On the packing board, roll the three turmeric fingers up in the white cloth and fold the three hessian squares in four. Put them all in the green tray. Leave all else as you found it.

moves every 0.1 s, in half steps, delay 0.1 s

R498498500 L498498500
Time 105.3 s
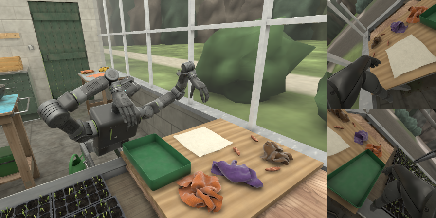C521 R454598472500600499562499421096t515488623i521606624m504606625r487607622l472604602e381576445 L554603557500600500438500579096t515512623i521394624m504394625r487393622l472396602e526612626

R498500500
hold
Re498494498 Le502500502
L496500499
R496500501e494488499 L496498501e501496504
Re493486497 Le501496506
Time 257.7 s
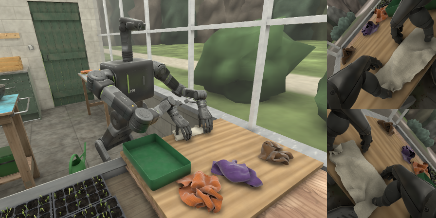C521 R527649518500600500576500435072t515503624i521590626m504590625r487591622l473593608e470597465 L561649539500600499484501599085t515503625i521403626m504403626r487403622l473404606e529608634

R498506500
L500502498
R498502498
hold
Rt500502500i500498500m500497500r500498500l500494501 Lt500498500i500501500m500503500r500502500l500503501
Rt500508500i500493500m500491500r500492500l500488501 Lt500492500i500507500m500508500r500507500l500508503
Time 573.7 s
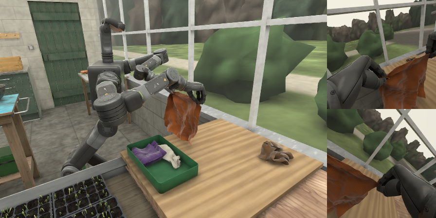C521 R544584482534593515585463538000t515539625i522551626m504548626r488547622l472549609e457561408 L514584533549580467415537463000t514464625i522451625m504451625r487453621l472451610e497541611

R540528525497500505500 L538528525499500504500
R540524527497500505500 L540524529497500505500e490508543
R540522525 L540524529497500505500e490512541
R540524525498502502500 L540524527499500504500e492528540
R538528525499502504500 L538526527499500504500
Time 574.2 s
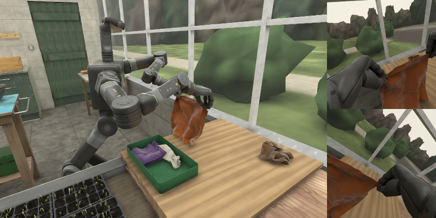C521 R555592489530595513586467539000t515539625i522551626m504548626r488547622l472549609e470567414 L525592539546582466413533463000t514464625i522451625m504451625r487453621l472451610e495546623

R540522525499500504500 L540522527499500504500
R538526525497500505500 L538526527499500504500
R538528525497500505500 L538528527497500505500
R538528525 L538528525497500505500
R538526525498500502500 L538528525497500505500e490510522
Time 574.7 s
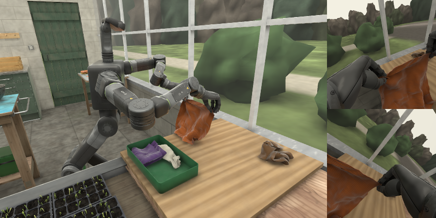C521 R566600495525596511588473539000t515539625i522551626m504548626r488547622l472549609e481572423 L536600546542583464412528462000t514464625i522451625m504451625r487453621l472451610e492552631

R538526525497500505500 L538528525499500504500
R538526525497500505500 L536526528499500504500
R538528525497500505500 L536526528497500505500
R537526523497500505500 L538526527497498505500
R540526525499500504500 L540526525497500505500e494508511
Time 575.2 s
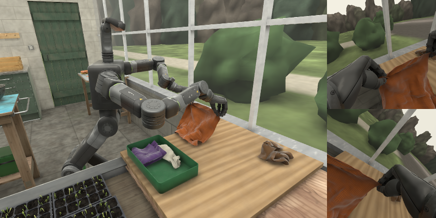C521 R577608502520598509589478540000t515539625i522551626m504548626r488547622l472549609e491576433 L546608552538584462411523462000t514464625i522451625m504451625r487453621l472451610e490556636

R540526525499500504500e532504541 L540528525497500507500
R538526525497500505500 L540526527497500507500
R537524523497500505500 L538526527497500507500
R538526525497500505500 L538526527497498505500
R537526523497502505500 L538524525499498504500
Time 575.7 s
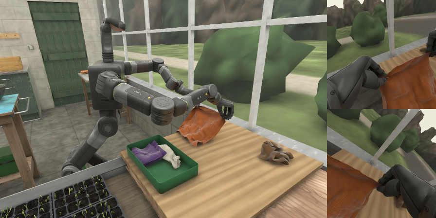C521 R588617508515599507590484541000t515540625i522551626m504548626r488547622l472549609e499577446 L557616559533586460409517461000t514464625i522451625m504451625r487453621l472451610e488559639

R528518519 L528518519499500504500
R519510513498500502500 L517510513e502500498
R507504505 L507504507
R500500500 L500498502500500500500
hold
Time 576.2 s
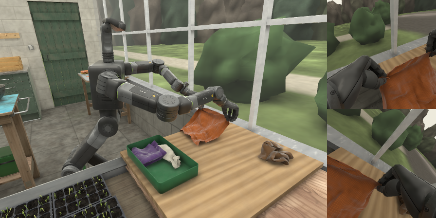C521 R593621512512599505590487541000t515540625i522551626m504548626r488547622l472549609e503578452 L563621563531586459409514461000t514464625i522451625m504451625r487453621l472451610e488560639

hold
hold
R489500496501500496500 L489502498502500498500
R478504492503500493500 L478506492505498495500
R467508488504500489500 L467508486507498493500
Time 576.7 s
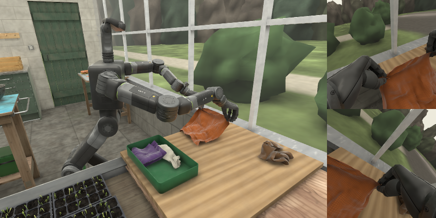C521 R592621512514599506590485541000t515540625i522551626m504548626r488547622l472549609e501579449 L562621562532586460409516461000t514464625i522451625m504451625r487453621l472451610e488561638

R458510484506500487500 L458512482508498490500
R454512484508500486500 L454514483510498488500e506514487
R452512485508500486500 L454512483510500488500
R452512485507500484500 L454510483512500488500
R452512485507500484500 L454512483512498488500
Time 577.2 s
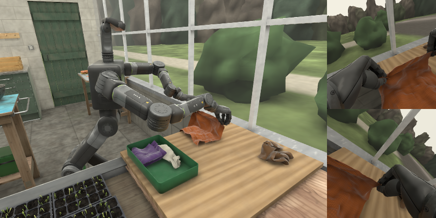C521 R581625508526596511587471539000t515539625i522551626m504548626r488547622l472549609e490585436 L551625558541585468412528462000t514464625i522451625m504451625r487453621l472451610e490565635

R454512484507500484500 L454512483511498486500e512520469
R454512484507500484500 L454514484511498486500
R454514484508500486500 L456512484512498488500
R454514484506498487500 L456514484510496490500
R456518484506498487500 L456516484510496490500e509526462
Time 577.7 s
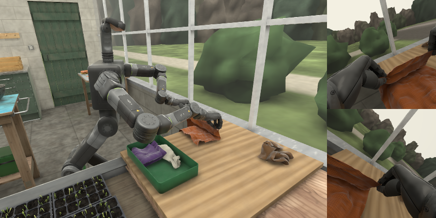C521 R570628503540590518582457537000t515539625i522551626m504548626r488547622l472549609e476591427 L540628553552582478417543464000t514464625i522451625m504451625r487453621l472451610e493572627

R457518486504500489500 L456520484510498490500e508524460
R458518486504500491500 L458518484511498492500
R460520485504500491500e454518483 L458520486509496492500e499542465
R467516490504500491500e463514487 L467514488507496493500e493544477
R478510494503500493500e474510493 L478510494505498495500e493534487
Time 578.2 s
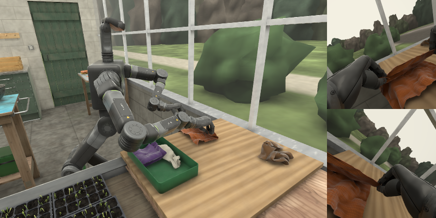C521 R559634499548585522577447535000t515539625i522551626m504548626r488547622l472549609e463596422 L529634549560579487422553466000t514464625i522451625m504451625r487453621l472451610e493581617

R489502498e487506498 Le497516494
hold
L500498502
L498498500
hold
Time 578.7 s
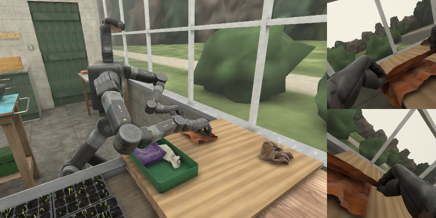C521 R557635498550584523576445534000t515539625i522551626m504548626r488547622l472549609e462597422 L527635548561579489423555466000t514464625i522451625m504451625r487453621l472451610e493584617

hold
R500498500 L498498502
hold
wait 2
R495510507 L497504505
R491522514 L493510507e491518508
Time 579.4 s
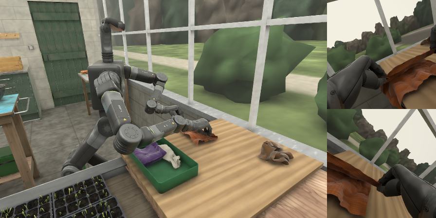C521 R558635498550584523576445534000t515539625i522551626m504548626r488547622l472549609e462598422 L527635548561579489423555466000t514464625i522451625m504450625r487453621l472451610e493584617

R487526517 L493512507e486526511
R487524517 L493512505e488522511
R487524517 L493512505e491514506
R487522515 L493512505e494510503
R492512510
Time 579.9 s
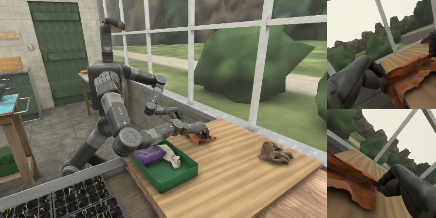C521 R555643502550584523576445534000t515539625i522551626m504547626r488547622l472549609e459604425 L526638549561579489423555466000t514464625i522451625m504451625r487453621l472451610e490589619

L496502503502500502500
L498498502
hold
hold
hold
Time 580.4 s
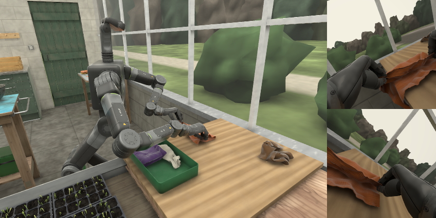C521 R554644503550584523576445534000t515539625i522551626m504547626r488547622l472549609e459605426 L525639550560579490423554467000t514464625i522451625m504451625r487453621l472451610e490589619

R498500502
R498502502
R498504502
R500504500
R500504500
R498504502
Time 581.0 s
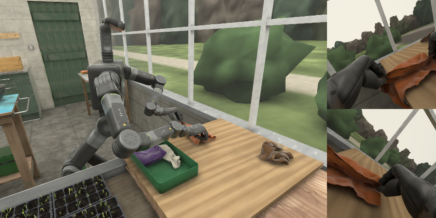C521 R554645503550584523576445534000t515539625i522551626m504547626r488547622l472549609e459606426 L525639550560579490423554467000t514464625i522451625m504451625r487453621l472451610e490589619

R498504502
R498504500
R498504500
R498504502
R498504502
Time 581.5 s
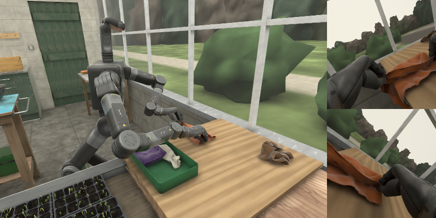C521 R554647503550584523576445534000t515539625i522551626m504547626r488547622l472549609e458607427 L525639550560579490423554467000t514464625i522451625m504451625r487453621l472451610e490589619

R498504502
R498504502
R500504502
R500504500
R498498500
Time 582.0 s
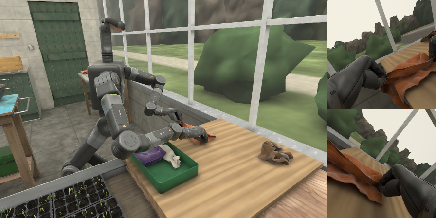C521 R554648503550583523576445534000t515539625i522551626m504547626r488547622l472549609e458608428 L525639550560579490423554467000t514464625i522451625m504451625r487453621l472451610e490589619

hold
R500498502
hold
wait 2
R502498498 L502498498
R505498493 L505498493
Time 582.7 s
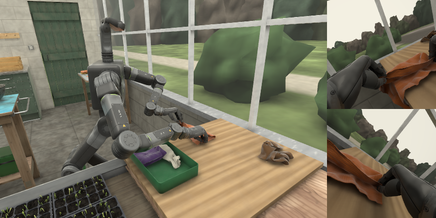C521 R554648503550584523576445534000t515539625i522551626m504547626r488547622l472549609e458607427 L526639549560579490423554467000t514464625i522451625m504451625r487453621l472451610e490589619

R506498489 L506498491
R506498491 L504498491e495512495
R506498491 L504498491e491518498
R504498491 L505498493e491518498
R504498491 L505500493e493516497
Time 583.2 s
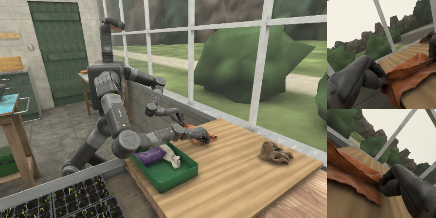C521 R556648500550584523576445535000t515539625i522551626m504547626r488547622l472549609e458606426 L527639546560579490423554467000t514464625i522451625m504451625r487453621l472451610e489592617

R506498491 L506498491e493516495
R506498491 L506498489e493514495
R504498491 L504498491e495514495
hold
hold
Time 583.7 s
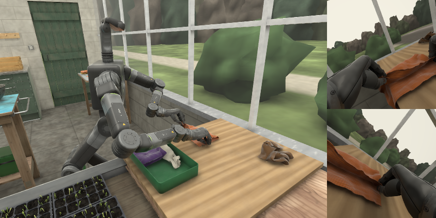C521 R557648497550584523576445535000t515539625i522551626m504547626r488547622l472549609e459605426 L529639544560579490423554467000t514464625i522451625m504451625r487453621l472451610e487595616

R500498500
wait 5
R498500502 L500498500
R502500498 L502498498
R503500493 L501498496
R504500491 L501500496
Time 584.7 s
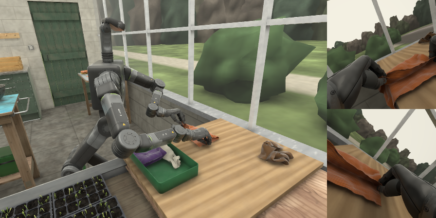C521 R558648496550584523576445534000t515539625i522551626m504547626r488547622l472549609e459605425 L529639543560579490423554467000t514464625i522451625m504451625r487453621l472451610e488595616

R505500493 L501500496
R505500493 L503498495
R504500491 L503498495
R506500491 L503498495
R506500491 L503498495
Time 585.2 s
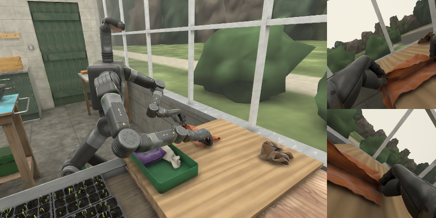C521 R559648494550584523576445534000t515539625i522551626m504547626r488547622l472549609e459604425 L530639542560579490423554467000t514464625i522451625m504451625r487453621l472451610e488596614

R504500491 L503498495
R503500493 L502498498
R501500496
L500498500
hold
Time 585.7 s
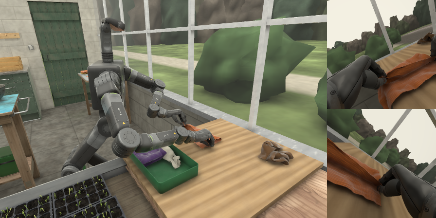C521 R560648492550584523576445535000t515539625i522551626m504547626r488547622l472549609e459603424 L531639541560579490423554467000t514464625i522451625m504451625r487453621l472451610e488596614

hold
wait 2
R498494500 L496498503
R496486501 L494498501
R494476501 L492498502502498500500
R492470500500500498500 L488498502504498499500
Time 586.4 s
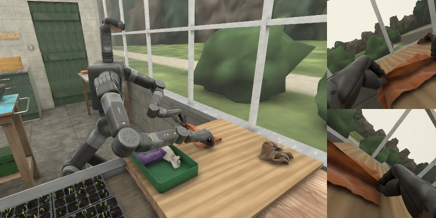C521 R560647492550584523576445534000t515539625i522551626m504547626r488547622l472549609e459601423 L530639541560579490423554467000t514464625i522451625m504451625r487453621l472451610e488596613

R487472496 L484500499504498497500
R483478495501500496500 L479504496506496497500e491520485
R478490492503500495500 L476510492507496497500e482534481
R475500489503500495500 L476514490507496497500e476542482
R475506487503500493500 L476514490507496495500e472542481
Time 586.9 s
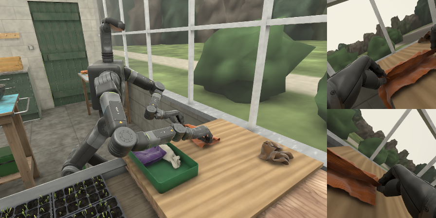C521 R556642490552582524575443534000t515539625i522551626m504547626r488547622l472549609e453601420 L526641539562578496425558468000t514464625i522451625m504451625r487453621l472451610e484603609

R475508489503500493500 L476514492507496495500e472538481
R480508492501500496500 L481510496e477530486
R489504494 L487508496504498499500e484524491
R496500499500500498500 L494502499
hold
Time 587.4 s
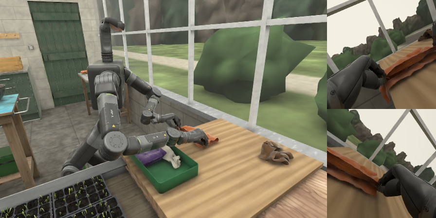C521 R551644487555579525572439533000t515539625i522551626m504547626r488547622l472549609e446604421 L521644537564577502427561469000t514464625i522451625m504450625r487453621l472451610e479610606

hold
hold
R500498502m500496498 Li499508497
R502496502t501508497i499497499m500502499r499505500l499505501 L501498504t502492497i499503499m500498499r500496501l499495500e491510504
R502496502t500496499i499508501m500513500r499515501l499514501 L503496504t501503499i500490501m500489500r499486501l499488501e487514505
R503496504t500487500i499516501m500517501r499518501l500520501 L503496504t501511500i500482500m500488500r500483501l499481501e487512505
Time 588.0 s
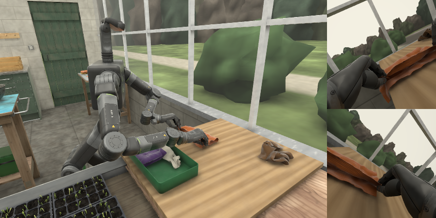C521 R551644487556579525572439533000t515539625i522551626m504549626r487550622l471552610e446604421 L521644537564577502427561469000t514463624i521450626m504448625r487450622l472448610e478611607

R503494504t501485500i499517500m500518500r500517500l501515500 L503494504t501513500i499483500m500485500r500484500l501482500e489510504
R503494504i500513499r501510499l501505499 Li499488499m500489500r501490499l501490499e490510502
R503496504i500506498l501504499 L503496504t500504500i500495500l501495499
R503496504t500499500i500502499 Le490510502
L502496502r500499500e484514503
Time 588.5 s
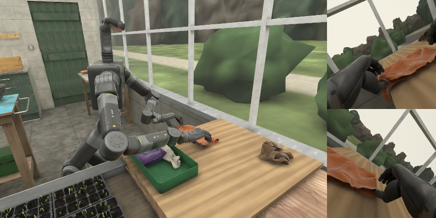C521 R552643488556579525572439533030t515524625i521569626m504569625r488570622l472570610e448604421 L522643538564577502428562469030t515476624i521431625m504431625r487431621l472429610e475614608

R501496504 L502496502e486512501
R501496504 Le490510502
R503496504 L503498504
R502496502
L500496502e494504499
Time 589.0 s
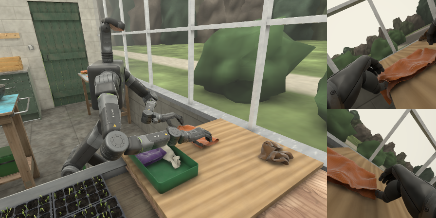C521 R553642488556579525572439533030t515524625i521569625m504569625r488570622l473571609e448603421 L523642538564577502427561469031t515476624i521430626m504430625r487430621l472428610e473616609

hold
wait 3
L500500502
hold
L500500502
hold
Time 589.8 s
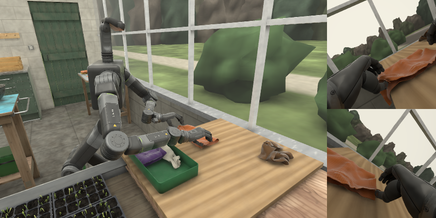C521 R553642488556579525572439533030t515524625i521569625m504569625r488570622l473571609e448603421 L523643538564577502428561469031t515476624i521430626m504430625r487430621l472428610e472617609

hold
R495498497 L494498499
R490498492 L487500498e485514495
R485500487 L479500496e472524493
R480500483 L473500495e468528492
R480496481 L472496493e470524492
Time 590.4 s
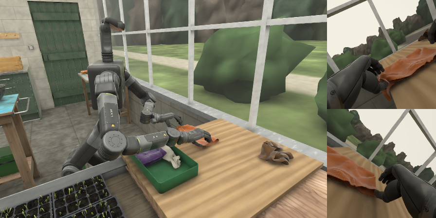C521 R550643485556579525572439533030t515524625i521569625m504569625r488570622l473571609e445603419 L519643537564577502427561469031t515476624i521430626m504430625r487430621l472428610e467621608

R482494481 L473496495e474520493
R484488481 L475492497e478516494
R486484482 L478488500e481514496
R488482482 L478484500e481512496
R491482485 L478486502e481512498
